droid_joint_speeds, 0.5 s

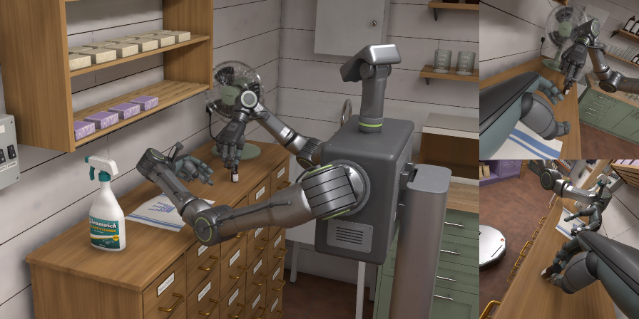R joints 40 47 94 89 -108 -47, 607 -382 66, 0 0 -100, 13 99 0, 17, tips 17 39 147, 28 76 149, 8 72 148, -12 48 75, -25 47 67. L joints 60 -9 58 69 -93 -2, 623 -198 78, -69 -45 -57, -49 87 -9, 50, tips 18 -22 148, 28 -89 149, 7 -90 149, -12 -48 79, -26 -47 71. Torso joints 915. Camera -201 1529 814, 36 -87 -33, -92 -39 2

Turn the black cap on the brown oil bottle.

[-0.20, 0.12, 0.43, -0.38, 0.42, 1.00, 0.99, 0.000, 0.000, 0.000, 0.001, -0.004, -0.002, -0.002, -0.002, -0.002, 0.000, 0.002, -0.005, -0.001, 0.000, -0.006, 0.00, 0.00, -0.01, 0.00, 0.00, -0.01, 0.56, 0.000, 0.000, 0.000, 0.000, 0.000, 0.000, 0.000, 0.000, 0.000, 0.000, 0.000, 0.000, 0.000, 0.000, 0.000, 0.000]
